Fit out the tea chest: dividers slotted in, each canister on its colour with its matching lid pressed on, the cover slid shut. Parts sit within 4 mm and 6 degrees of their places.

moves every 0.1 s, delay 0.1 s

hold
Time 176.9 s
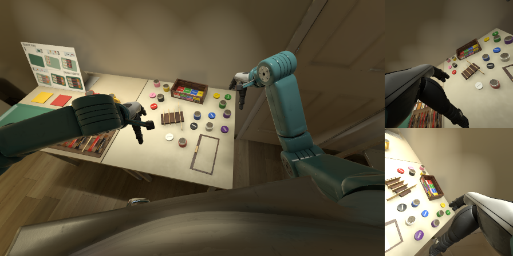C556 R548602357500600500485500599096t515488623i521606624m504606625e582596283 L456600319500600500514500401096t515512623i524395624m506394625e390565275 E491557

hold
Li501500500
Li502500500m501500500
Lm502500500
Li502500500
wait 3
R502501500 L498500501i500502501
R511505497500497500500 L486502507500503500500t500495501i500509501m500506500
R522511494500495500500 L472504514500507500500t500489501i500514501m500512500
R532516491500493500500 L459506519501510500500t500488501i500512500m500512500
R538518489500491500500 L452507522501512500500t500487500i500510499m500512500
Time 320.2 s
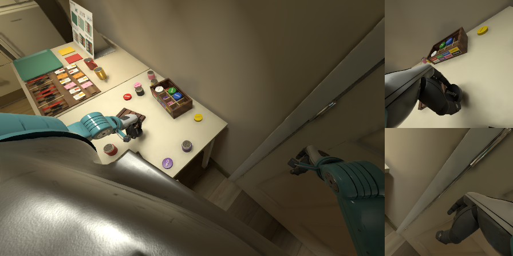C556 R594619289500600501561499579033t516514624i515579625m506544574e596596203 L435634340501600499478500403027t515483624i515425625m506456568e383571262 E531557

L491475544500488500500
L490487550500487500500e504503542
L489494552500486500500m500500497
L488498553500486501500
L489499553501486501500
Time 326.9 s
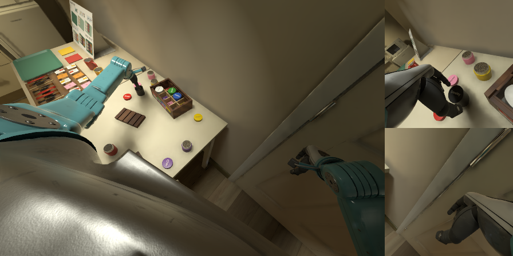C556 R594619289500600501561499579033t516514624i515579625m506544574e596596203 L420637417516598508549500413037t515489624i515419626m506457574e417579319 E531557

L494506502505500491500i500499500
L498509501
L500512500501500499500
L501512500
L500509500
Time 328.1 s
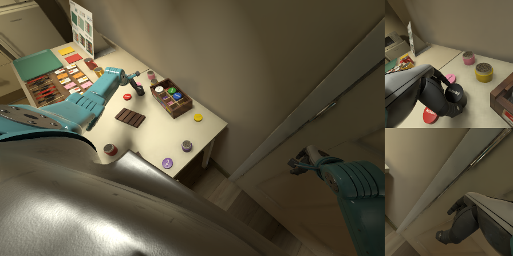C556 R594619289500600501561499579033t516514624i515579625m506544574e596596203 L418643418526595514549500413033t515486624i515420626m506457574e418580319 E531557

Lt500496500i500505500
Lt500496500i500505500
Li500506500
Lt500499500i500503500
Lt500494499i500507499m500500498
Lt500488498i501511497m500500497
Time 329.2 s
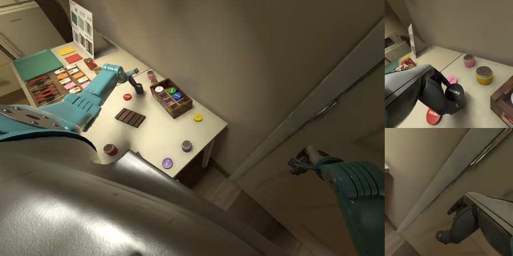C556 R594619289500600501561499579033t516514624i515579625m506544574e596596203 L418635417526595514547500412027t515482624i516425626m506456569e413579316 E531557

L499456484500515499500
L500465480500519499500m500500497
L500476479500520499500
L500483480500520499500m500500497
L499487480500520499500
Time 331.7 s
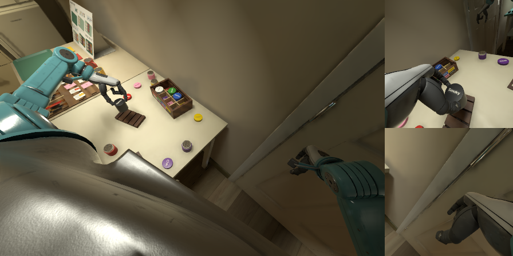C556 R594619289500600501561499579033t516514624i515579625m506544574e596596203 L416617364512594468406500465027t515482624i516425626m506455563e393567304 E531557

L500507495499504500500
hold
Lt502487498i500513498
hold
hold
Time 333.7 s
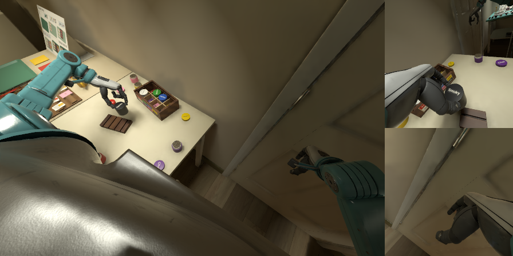C556 R594619289500600501561499579033t516514624i515579625m506544574e596596203 L416619363511593466405500468027t515482624i514425626m506455563e393568305 E531557

B500500491
B500500493
B499500496
B500500498
B500500498
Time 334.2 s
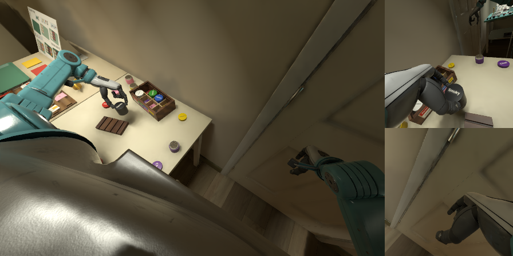C556 R594619289500600501561499579033t516514624i515579625m506544574e596596203 L416619363511594466405500468027t515482624i514425626m506455563e393568305 E531557

B500500496
B500501493
B500501491
B499500489
B499500487
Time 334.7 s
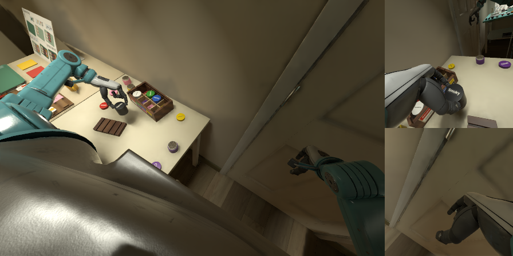C556 R594619289500600501561499579033t516514624i515579625m506544574e596596202 L416619363511593466405500468027t515482624i514425626m506455563e393568305 E531557

B500500485
B500500484
B500500484
B499500483
B499500483
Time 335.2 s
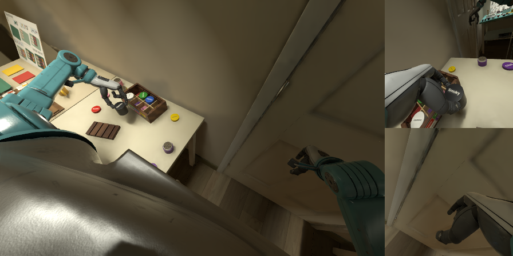C556 R594619289500600501561499579033t516514624i515579625m506544574e596596203 L416619363511593466405500468027t515482624i514425626m506455563e393568305 E531557

B500500484
B500501486
B500501488
B500500489
B500500491
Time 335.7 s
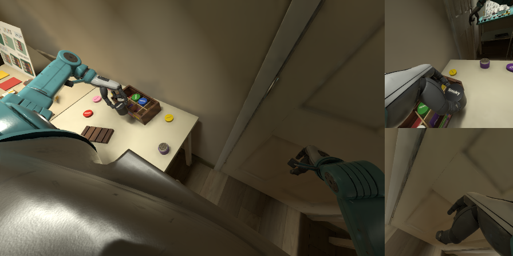C556 R594619289500600501561499579033t516514624i515579625m506544574e596596203 L416619363511593466405500468027t515482624i514425626m506455563e393568305 E531557

B499500494
B500500497
B500500498
L500500500 B500500497
B500500494
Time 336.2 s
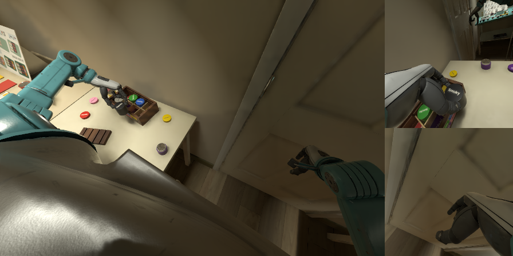C556 R594619289500600501561499579033t516514624i515579625m506544574e596596203 L416619363511594466405500468027t515482624i514425626m506455563e393568305 E531557

B500500491
B499500488
B499500486
B500500485
B500500485
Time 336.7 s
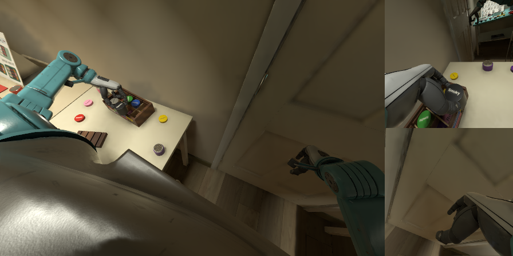C556 R594619289500600501561499579033t516514624i515579625m506544574e596596203 L416619363511594466405500468027t515482624i515425626m506455563e393568305 E531557

B500500484
B499501485
B499501487
B500500490
B500500492
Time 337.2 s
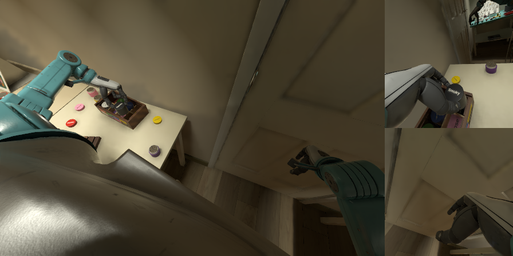C556 R594619289500600501561499579033t516514624i515579625m506544574e596596203 L416619363511593466405500468027t515482624i514425626m506455563e393568305 E531557

B500500495
hold
hold
hold
L500506501
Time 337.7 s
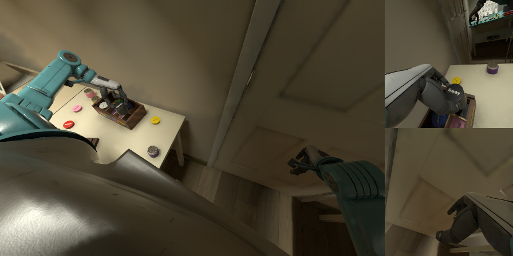C556 R594619289500600501561499579033t516514624i515579625m506544574e596596203 L416619363511594466405500468027t515482624i514425626m506455563e393568305 E531557

L500510502500501500500
L500508502
L500503501
hold
hold
L500509501501500501500
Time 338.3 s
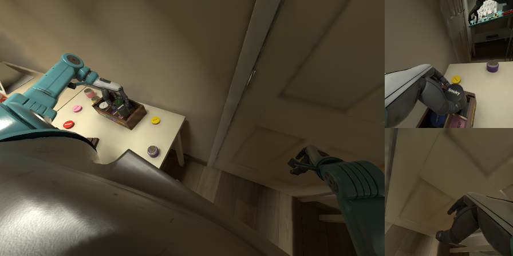C556 R594619289500600501561499579033t516514624i515579625m506544574e596596203 L416622363511593466405500469027t515482624i515425626m506455563e395569306 E531557

L500519502501499502500
L501524500
L501523499
L501524498
L500525499
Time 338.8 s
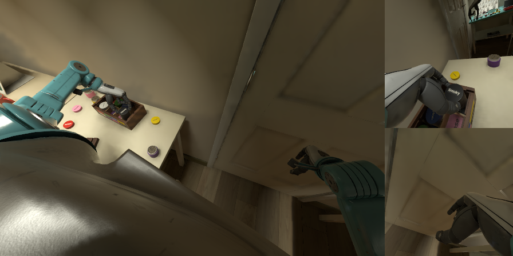C556 R594619289500600501561499579033t516514624i515579625m506544574e596596203 L416632363510594467405499468027t515482624i515425626m506455563e398573307 E531557

L500522500
L500517501
L500509500
hold
hold
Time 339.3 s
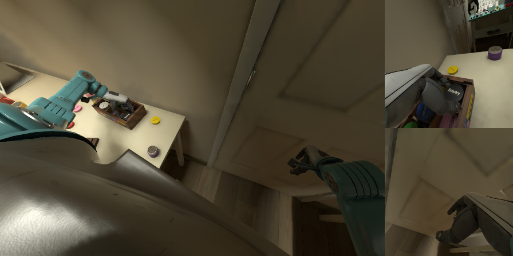C556 R594619289500600501561499579033t516514624i515579625m506544574e596596203 L417640363510594467405499468027t515483624i515426626m506455563e402575309 E531557

hold
Lt500493499i501507499
Lt501500500i499500500
Lt500501500i500499500
Lt500501500i500498500
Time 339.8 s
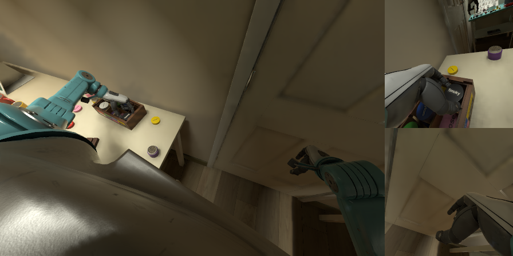C556 R594619289500600501561499579033t516514624i515579625m506544574e596596203 L417640363510594468405499468029t515484624i515425626m506455563e402575309 E531557

Lt500502500i500497500
Lt500502500i500496500
Lt501503500i500495500
Li500495500
Lt501504500i500494500
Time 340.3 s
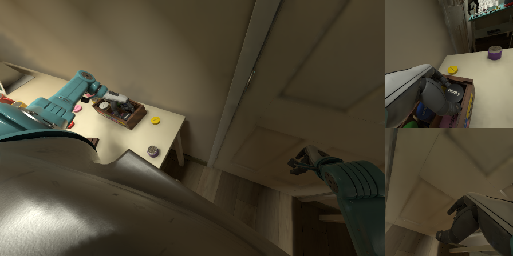C556 R594619289500600501561499579033t516514624i515579625m506544574e596596203 L416640363510594468405499468031t514485624i515424625m506455563e402575309 E531557

hold
L499493502i500493500
L498478507t501505500i499493500
L501470509501500500500
L509473505503500501500t500501500i500499500m500501503
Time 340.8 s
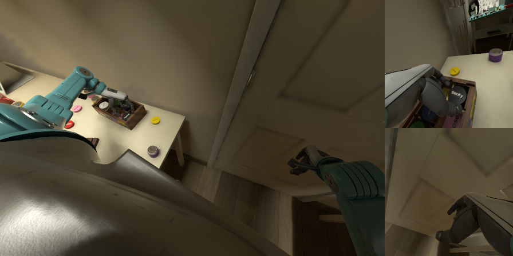C556 R594619289500600501561499579033t516514624i515579625m506544574e596596203 L416633366510594468405499468038t515489624i514417625m506455563e400573310 E531557

L523484499506499502500t500497500i501503500m500500506
L538493496510497503500m500500506
L548498495513497504500t500497500i500503500m500500506
L551499495514497504500m500500505e493510477
L551503495513496504500i500501500m500501504
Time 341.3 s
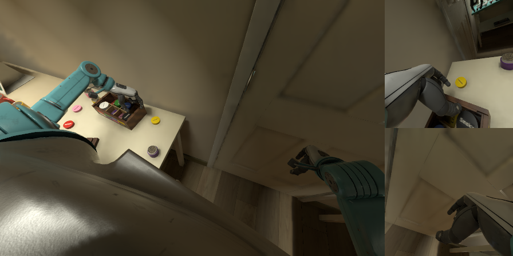C556 R594619289500600501562499579033t516514624i515579625m506544574e596596203 L435629365504599486407498464033t515486624i515420625m506456571e394576298 E531557

L549510495512496503500m500500503
L538518497510498502500
L523525499507499501500
L510522500
L503512499
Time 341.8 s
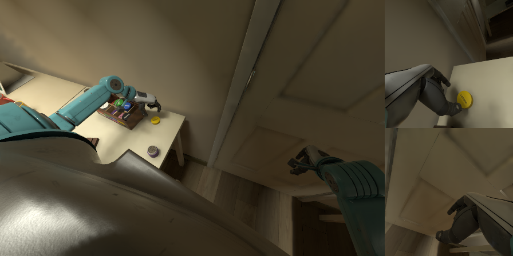C556 R594619289500600501562499579033t516514624i515579625m506544574e596596203 L451637364500600500408500460033t515486624i515421625m506456574e396582294 E531557

hold
hold
hold
L499514501500500501500t500506500i500494500
L499528501
L500532501
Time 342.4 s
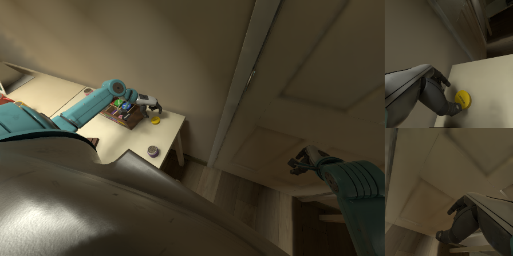C556 R594619289500600501561499579033t516514624i515579625m506544574e596596203 L451642364500600500408500461036t515488624i515418625m506456574e399585293 E531557

L500527500
L500516500
hold
hold
Lt500496500i500503500
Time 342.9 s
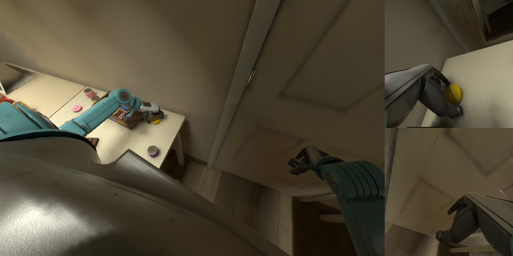C556 R594619289500600501561499579033t516514624i515579625m506544574e596596203 L451651364500600500408500461041t515491624i515415625m506456574e402588293 E531557

Lt500493500i500505500
hold
Li500505500
Lt500497500i500505500
Lt500497500i500505500
Lt500497500i500505500
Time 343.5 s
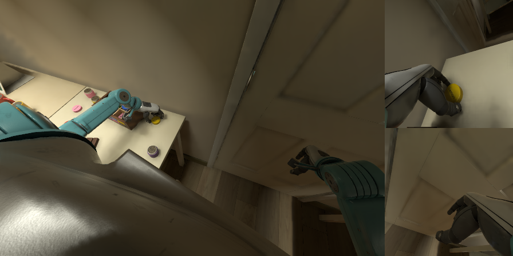C556 R594619289500600501561499579033t516514624i515579625m506544574e596596203 L451651364500600500408500461030t515484624i515421625m506456574e402588293 E531557

Lt500496500i500505500
Lt500498500i500503500
Lt501491499i501509499m500500498
Lt501485497i502516497m500500497
Lt501484497i502517497m500500497
L500499500t501483497i502518497m500500497
L500489500m500500497
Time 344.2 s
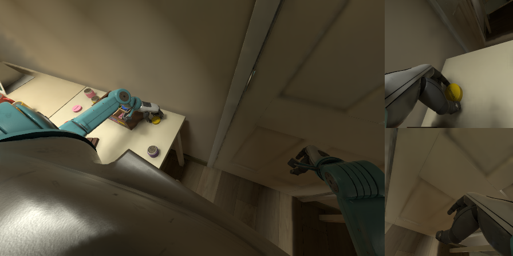C556 R594619289500600501561499579033t516514624i515579625m506544574e596596203 L451651364500600500408500461027t515481624i515423625m506456571e402588293 E531557

L500477500m500500497
L500463500m500500497
L500456500
L500458500m500500497
L500467501
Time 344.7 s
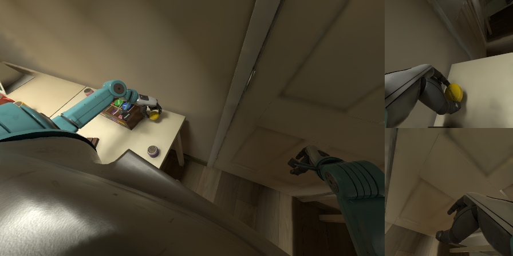C556 R594619289500600501561499579033t516514624i515579625m506544574e596596203 L451637364499600501408500460027t515482624i515424625m506456567e397582293 E531557

L500481501m500500497
hold
hold
Lm500499498
hold
B497497499
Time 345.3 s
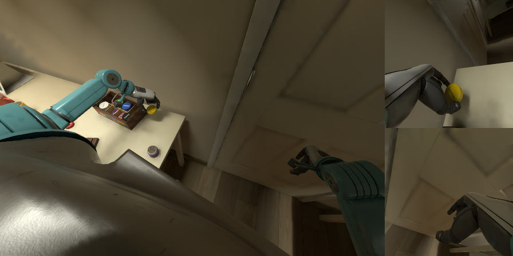C556 R594619289500600501561499579033t516514624i515579625m506544574e596596203 L451628364500600500408500461027t515482624i515424625m506455563e394579294 E531557

B488490495
B476480489
B466472484
L501498497 B460467482
B459466482
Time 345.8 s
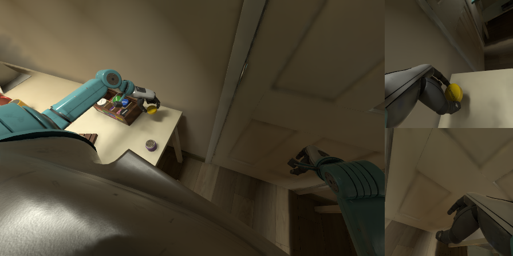C556 R594619289500600501562499579033t516514624i515579625m506544574e596596199 L451628364500600500408500461027t515482624i515424625m506455562e395579292 E531557

B463469484
B472476487
B483486492
B493496497
B493502497
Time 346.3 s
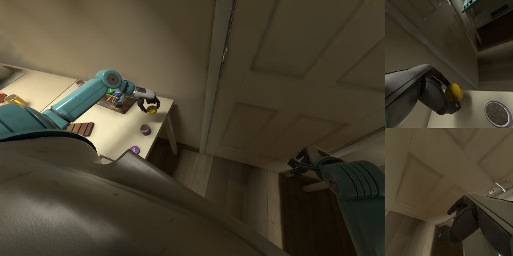C556 R594619289500600501561499579033t516514624i515579625m506544574e595596203 L451628364499600501408500460027t515482624i515424625m506455562e394579295 E531557

B484504494
B472505490
B461506487
B452507484
B445509482
